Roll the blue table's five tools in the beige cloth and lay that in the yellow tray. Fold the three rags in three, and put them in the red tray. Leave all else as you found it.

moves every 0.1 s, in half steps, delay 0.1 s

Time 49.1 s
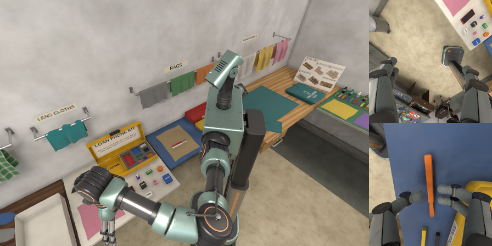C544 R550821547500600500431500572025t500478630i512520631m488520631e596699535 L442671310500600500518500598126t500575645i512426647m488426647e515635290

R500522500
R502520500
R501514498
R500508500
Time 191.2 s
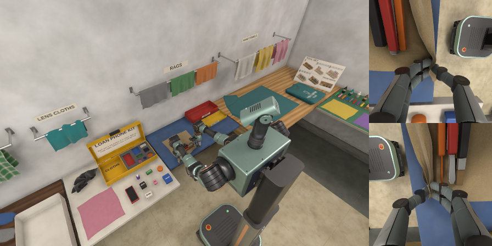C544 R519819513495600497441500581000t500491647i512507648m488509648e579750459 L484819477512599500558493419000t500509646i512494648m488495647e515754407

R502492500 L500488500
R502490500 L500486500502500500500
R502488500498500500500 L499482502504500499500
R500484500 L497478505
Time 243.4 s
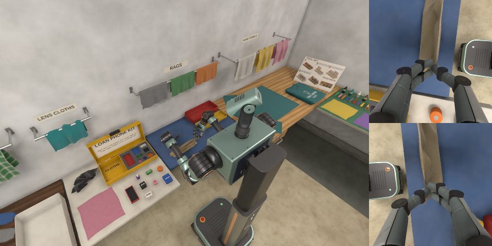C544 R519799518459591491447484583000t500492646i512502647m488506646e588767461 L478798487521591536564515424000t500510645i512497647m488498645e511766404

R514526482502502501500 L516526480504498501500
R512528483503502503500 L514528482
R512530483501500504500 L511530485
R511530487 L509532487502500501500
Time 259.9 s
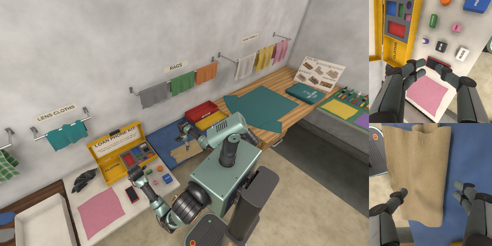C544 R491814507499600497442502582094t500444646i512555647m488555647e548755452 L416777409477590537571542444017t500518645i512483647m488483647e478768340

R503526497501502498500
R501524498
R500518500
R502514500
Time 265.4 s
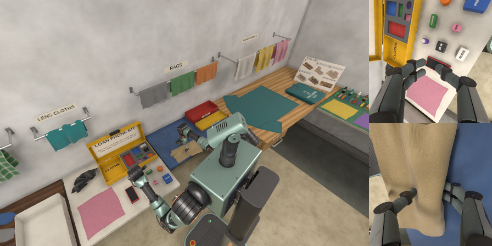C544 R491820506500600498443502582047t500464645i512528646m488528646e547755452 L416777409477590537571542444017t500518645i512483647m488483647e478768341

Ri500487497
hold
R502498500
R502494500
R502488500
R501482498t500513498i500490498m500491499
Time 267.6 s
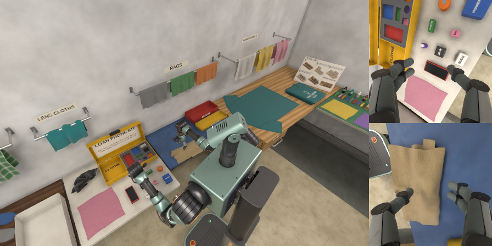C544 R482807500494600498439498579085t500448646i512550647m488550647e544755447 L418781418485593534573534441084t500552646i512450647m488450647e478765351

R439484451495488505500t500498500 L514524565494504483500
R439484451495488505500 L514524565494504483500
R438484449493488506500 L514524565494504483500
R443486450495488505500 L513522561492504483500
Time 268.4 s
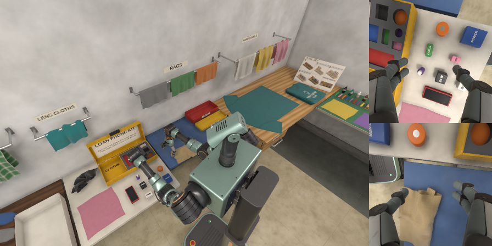C544 R460802482489599490428499569090t500446646i512553647m488552647e530749440 L423790442508597525575511435090t500554646i512447647m488447646e472752371

R494496491 L504502507500500498500
hold
R501498498
hold
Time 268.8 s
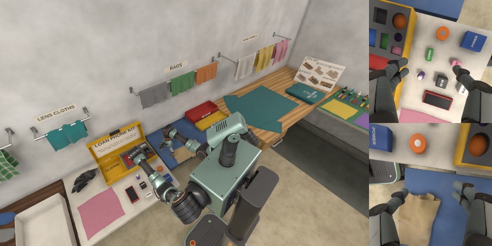C544 R458802482488599490427498568090t500446646i512553647m488553647e530749440 L423791443508597525575510435090t500554646i512447647m488447646e472752372

B500498499
B499489493
B499475485
B498460476
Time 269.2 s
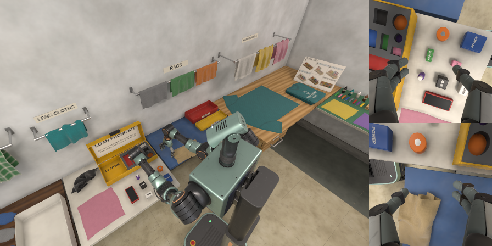C544 R461802484488599491428498569090t500446646i512553647m488553647e534748443 L425791445509596525574510434090t500554646i512447647m488447646e475752376

B496448468
B495442464
B495440463
B496446467
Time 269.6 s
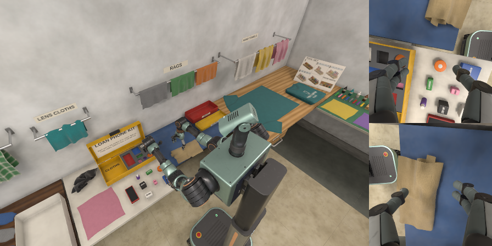C544 R491802508487599491435498576090t500446646i512553647m488553647e561749461 L451791473511597524567510427090t500554646i512447647m488447646e495752400

B497456472
B498469480
B499484490
hold
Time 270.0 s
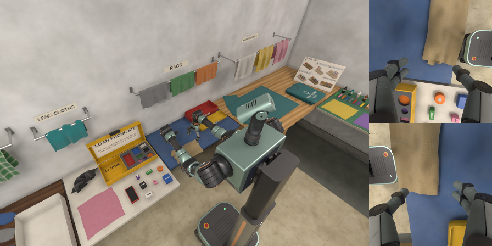C544 R515802524486599492441498580090t500446646i512553647m488553647e577749470 L473791492512597522562510422090t500554646i512447647m488447646e508752413

hold
hold
hold
hold
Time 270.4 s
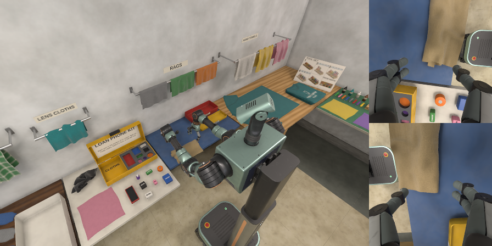C544 R513802523487599492440498580090t500446646i512553647m488553647e577748470 L471791491513596523562510422090t500554646i512447647m488447646e507752413

hold
hold
hold
hold
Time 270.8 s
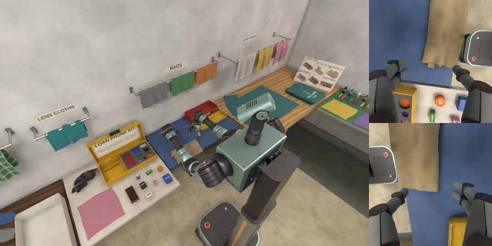C544 R514802523486599492441498580090t500446646i512553647m488553647e577749470 L472791492513597523562510422090t500554646i512447647m488447646e508752413

hold
R503500497 L502504500498500500500
R503504497 L502510500
R503508495500500498500 L502518501496502501500
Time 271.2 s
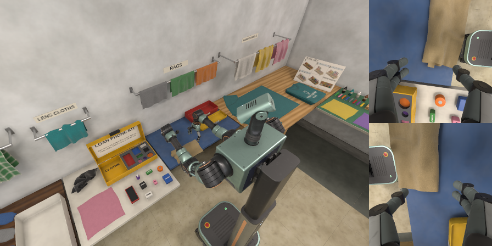C544 R514802523486599492441498580090t500446646i512553647m488553647e577749469 L472792492513597522562510422090t500554646i512447647m488447646e508752413

R505510495 L502526500494502501500
R504514493501500498500 L502534501490502502500
R504520493501500496500 L502540501490502502500
R504524493501500496500 L502542501490502502500
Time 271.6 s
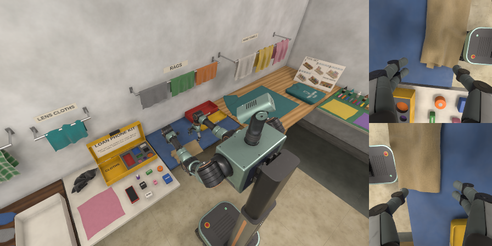C544 R515805522488599492440499580090t500446646i512553647m488553647e577749469 L472798492512598517561506421090t500554646i512447647m488447646e507750415

R505524495501500496500 L502544501488502503500
R504526493501500498500 L502544501488502503500
R503524495501500498500 L502544501490502502500
R503528495 L502542500
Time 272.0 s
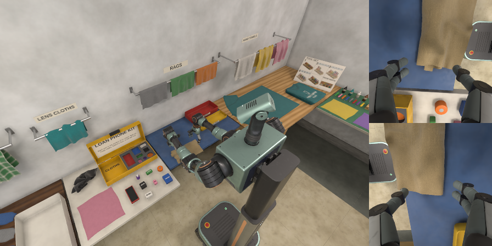C544 R515811521491599493440500580090t500446646i512553647m488553647e577749468 L472808493511599508560500420090t500554646i512447647m488447646e505746418

R501528498 L501542498
R501528498 L501538498
R501522498 L501530498
R501516498 L501522498
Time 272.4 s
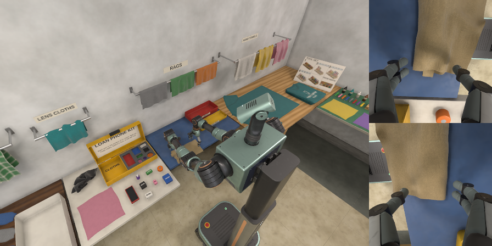C544 R515818521492599493440501580090t500446646i512553647m488553647e577749469 L473818493510599507559499419090t500554646i512447647m488447646e504744419

R501510498 L501514498
R501506498
R501500498
hold
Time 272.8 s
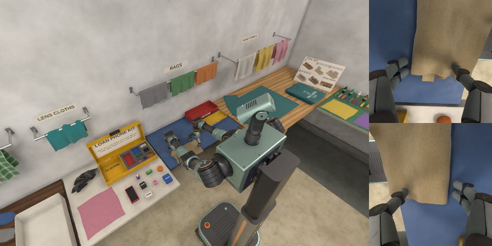C544 R515820521492599493441501580090t500446646i512553647m488553647e577748470 L472820493510599507559500419090t500554646i512447647m488447646e503744420

hold
hold
R501500498 L503500497
L503502497
R501502498 L503502497
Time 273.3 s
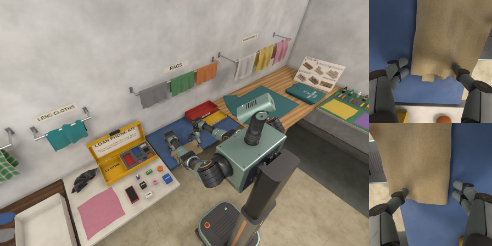C544 R515820521492599493440501580090t500446646i512553647m488553647e577748470 L473820493510599507559500419090t500554646i512447647m488447646e503744420

R501502498 L501500498
L501500498
hold
L501500498
Lm500499501
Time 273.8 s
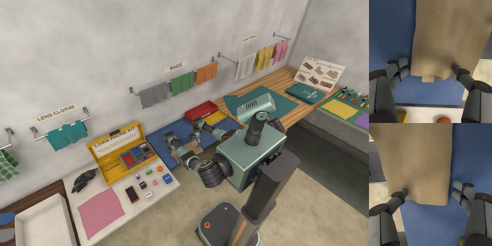C544 R515821521491599493440500580089t500446646i512553647m488553647e576748470 L473820493510599508559500420089t500554646i512448647m488448647e503743420

Rt500506500i500496500m500496500 Lt500493500i500504500m500505501
Rt500507500i500495500m500495500 Lm500506500
Ri500495500m500495500 Lt500495500i500504500m500505500
Rt500502500i500495500m500495500 Li500505500m500505500
Ri500495500m500495500 Li500505500m500505500
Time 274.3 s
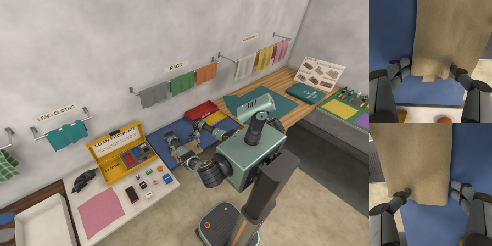C544 R515821521491599493440500580079t500452646i512547646m488549646e576748470 L472820493510599508559500420079t500548646i512453647m488451646e503743420

Ri500495500m500494500 Lt500499500i500505500m500506500
Rt500502500i500495500m500494500 Lt500498500i500505500
Rt500503500i500495500m500494500 Lt500497500i500505500m500506501
Rt500503500i500495500m500494500 Lt500497500i500505500
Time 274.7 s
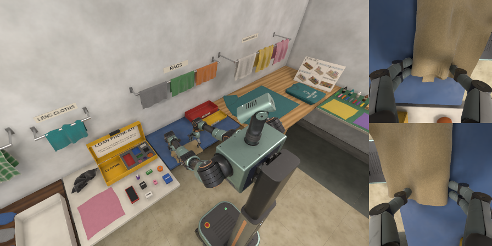C544 R515821521491599493440500580071t500454646i512541646m488544646e576748470 L472820493510599508559500419073t500546646i512459647m488453646e503743420

R501500498t500503500i500495500 L503502495t500497500i500505500
R501502498t500504500i500495500m500495501 Lt500497500i500505500m500505500
Rt500504500i500495500m500495501 Lt500496500i500505500
Rt500505500i500495500 Lt500495500i500505500
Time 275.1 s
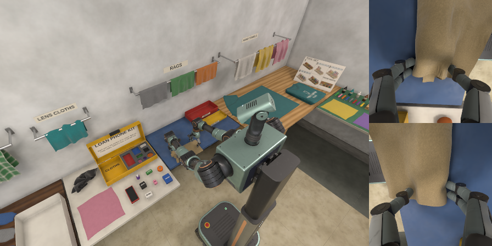C544 R515821521491599494441500580063t500458646i512536647m488541647e576748470 L472820493509599508559501419066t500542646i512464647m488454646e503743420

Rt500505500i500495500m500495500 Li500505500m500505500
Rt500505500i500495500 Lt500495500i500505500
Rt500505500i500495500m500495500 Lt500495500i500505500m500505500
Rt500505500i500495500m500495500 Lt500495500i500505500
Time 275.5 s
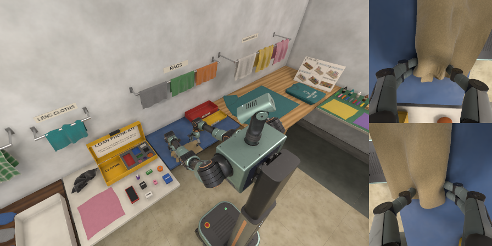C544 R515821521491599494441500580054t500464646i512530647m488540647e576748470 L472820493509599508559501419058t500537646i512470647m488455646e503743420

Rt500505500i500495500m500499500 Lt500495500i500506500m500506501
Rt500505500i500495500 Lt500495500i500506500m500501501
Rt500505500i500495500 Lt500495500i500506500
Rt500506500i500495500 Lt500495500i500506500
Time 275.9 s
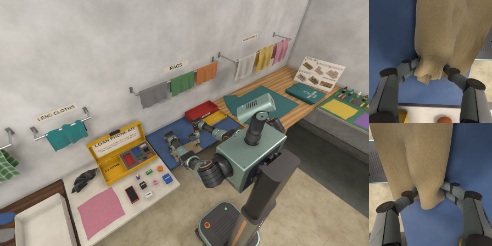C544 R515821521491599494441500580046t500469646i512525647m488540646e576748470 L472820493509599508559501419049t500532646i512476647m488456647e503743420

Rt500506500i500495500 Lt500494500i500506500
R501504498t500506500i500495500 Lt500494500i500506500
Rt500506500i500495500 Lt500494500i500506500
R503502497t500506500i500495500m500500501 Lt500494500i500506500
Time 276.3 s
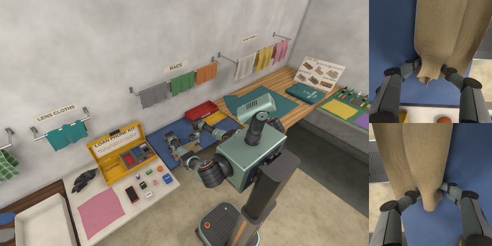C544 R515821521491599494441500580038t500475646i512521647m488540646e576748470 L473820493509599508559501420041t500526646i512481647m488455647e503743420

Rt500506500i500494500 Lt500494500i500507500m500500499
R501502498t500506500i500494500 Lt500494499i500507499
Rt500506500i500494500 Lt500493499i500507499
Rt500506499i500494499 Li500507499
